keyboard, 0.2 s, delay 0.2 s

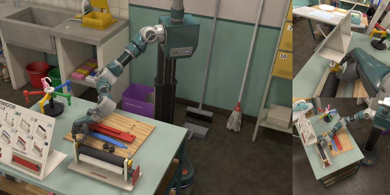R -304 1029 1179, -18 89 -42, -90 2 43, 13, tips 14 28 124, 15 66 125, 7 45 62, -10 43 56, -22 42 51. Base. Camera 1171, 1 55 83, 100 -2 0

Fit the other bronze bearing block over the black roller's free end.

> z4 thumb 0 -2 0 index 0 2 0
